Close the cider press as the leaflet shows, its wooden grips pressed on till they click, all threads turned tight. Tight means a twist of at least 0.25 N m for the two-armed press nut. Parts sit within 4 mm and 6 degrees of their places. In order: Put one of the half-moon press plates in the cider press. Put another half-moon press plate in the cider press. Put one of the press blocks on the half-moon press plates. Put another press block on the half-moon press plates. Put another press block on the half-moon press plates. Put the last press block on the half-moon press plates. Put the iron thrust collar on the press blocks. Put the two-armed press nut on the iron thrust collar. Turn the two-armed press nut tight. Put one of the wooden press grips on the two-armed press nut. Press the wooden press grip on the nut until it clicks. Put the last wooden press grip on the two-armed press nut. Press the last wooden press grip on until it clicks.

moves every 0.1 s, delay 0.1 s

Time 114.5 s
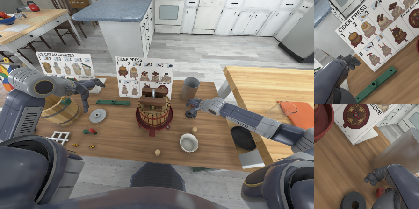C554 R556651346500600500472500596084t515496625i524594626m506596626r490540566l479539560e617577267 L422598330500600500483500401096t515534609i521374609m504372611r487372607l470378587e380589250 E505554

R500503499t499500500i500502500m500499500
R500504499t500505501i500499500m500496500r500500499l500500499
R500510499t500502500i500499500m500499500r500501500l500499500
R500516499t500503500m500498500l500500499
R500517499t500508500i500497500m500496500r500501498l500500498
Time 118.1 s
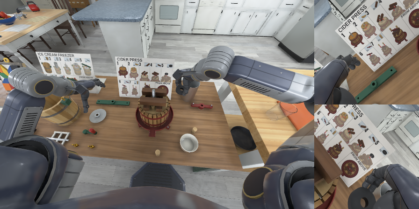C554 R526589342500600500473500596051t515513624i524578625m506579625r490543556l478541551e607544287 L422598330500600500483500401096t515534609i521374609m504372611r487372607l470378587e380589250 E505554

R456470493e463477526
R453483492e460483526
R453495492e459489524
R460505493e464496520
R469511495e471500515
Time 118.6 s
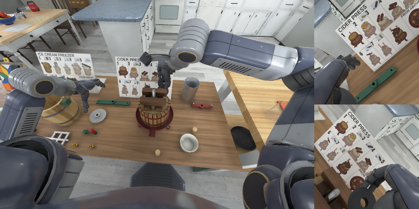C554 R502576338500600500473500596051t515513624i524578625m506579625r490543556l478541551e588533300 L422598330500600500483500401096t515534609i521374609m504372611r487372607l470378587e380589250 E505554

R482513496
R493513497
R499508498
hold
R501499499
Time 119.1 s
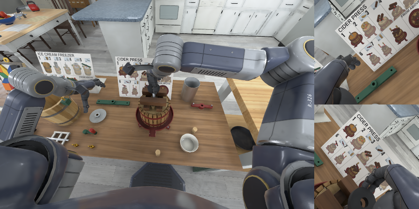C554 R493583337500600500473500596051t515513624i524578625m506579625r490543556l478541551e579534305 L422598330500600500483500401096t515534609i521374609m504372611r487372607l470378587e380589250 E505554

hold
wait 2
R502499499
hold
R502499498
hold
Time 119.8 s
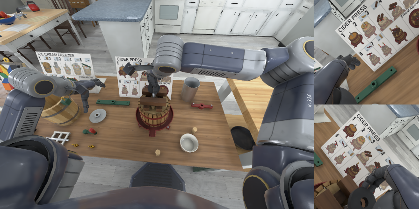C554 R493583337500600500473500596051t515513624i524578625m506579625r490543556l478541551e580534305 L422598330500600500483500401096t515534609i521374609m504372611r487372607l470378587e380589250 E505554

hold
hold
R500499499500500499500
R500500500501500499500
R500500499
R500501499
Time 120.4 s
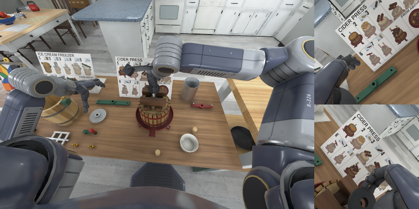C554 R493583337501600501473500596051t515513624i524578625m506579625r490543556l478541551e579534305 L422598330500600500483500401096t515534609i521374609m504372611r487372607l470378587e380589250 E505554

R501502499
R501503499
R501505498
R501507498
R501509499
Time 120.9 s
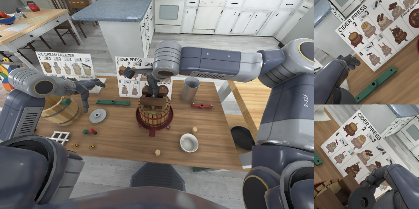C554 R493586337501600501473500596051t515513624i524578625m506579625r490543556l478541551e579535306 L422598330500600500483500401096t515534609i521374609m504372611r487372607l470378587e380589250 E505554

R501511499
R501510498
R501508498e498503501
R501507499e500500500
R501506499
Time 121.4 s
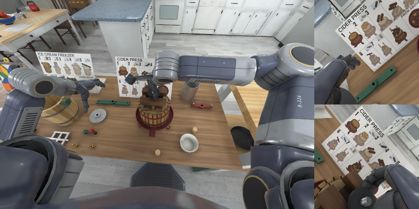C554 R493591337501600501473500596051t515513624i524578625m506579625r490543556l478541551e579538306 L422598330500600500483500401096t515534609i521374609m504372611r487372607l470378587e380589250 E505554

hold
hold
hold
R501499499t500509499i500496499m500495499
Rt500501500i500499500m500499500
Rt500499500i500502500m500502500
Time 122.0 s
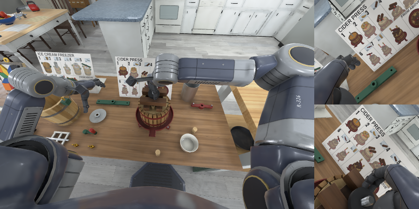C554 R493593337501600501473500596051t515512624i524578625m506579625r490543556l478541551e579538306 L422598330500600500483500401096t515534609i521374609m504372611r487372607l470378587e380589250 E505554

Rt500498500i500503500m500503500
Rt500497500i500504500m500504500
Rt500493500i500508500m500508500r500499502l500499501
Rt500494500i500508500m500507500r500497504l501497503
Rr500499505l501498505
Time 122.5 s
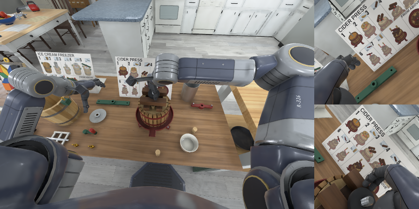C554 R493593337501600501473500596062t515507624i524584625m506585626r490543556l478541551e579538307 L422598330500600500483500401096t515534609i521374609m504372611r487372607l470378587e380589250 E505554

Rt500499500r500499503
Rr500500502l500500502
Rr500500502l500500502
Rr500500502
R501496499r500500502l501500502
R501490498r500500502
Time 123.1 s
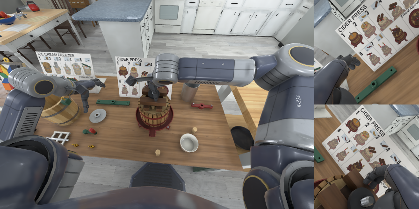C554 R493593337501600501473500596070t515504624i524589625m506589626r490541563l478539557e579538307 L422598330500600500483500401096t515534609i521374609m504372611r487372607l470378587e380589250 E505554

R507485500r500500502l500500502
R516481504
R529483507500501500500t500502500i500498500m500499500r500499502
R541489510500503500500t500508500i499495500m500496499r500499500l501500499e532498482
R548495512500504500500t500502500i500498500m500499500r500500501l501500500e536501478
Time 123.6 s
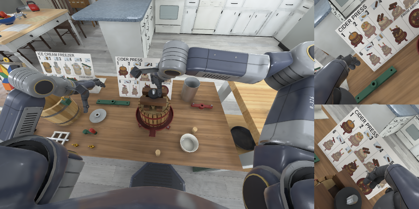C554 R499585339501600501473500596070t515504624i524589625m506589626r490541565l478539559e585536303 L422598330500600500483500401096t515534609i521374609m504372611r487372607l470378587e380589250 E505554

R551500513500505500500t500508500i500495500m500495500r500500499l500500499e536506476
R551505513500506500500t499500500i500499500m500499500r500500501l500500501e534509475
R550510513500506500500t500499500e531512475
R549517513500506500500e527514476
R546523512500506500500i500501500e523516478
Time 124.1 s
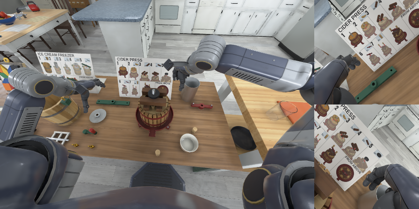C554 R526586347501600501483500598060t515510624i524584625m506585625r490540566l479539560e604539290 L422598330500600500483500401096t515534609i521374609m504372611r487372607l470378587e380589250 E505554

R543528511500506500500e519517480
R540533510500506500500e516519482
R538536510500506500500
R536538510500506500500
R534539509501506500500
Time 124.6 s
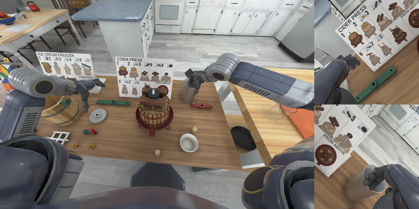C554 R549603353500600500494500600062t515508624i524585625m506586625r490540566l479539560e614549279 L422598330500600500483500401096t515534609i521374609m504372611r487372607l470378587e380589250 E505554

R534539509501507500500e506521489
R534538508500506500500e505519489
R534538508500506500500e503520491
R534539508501506500500e501521493
R532540509501505500500e500521494
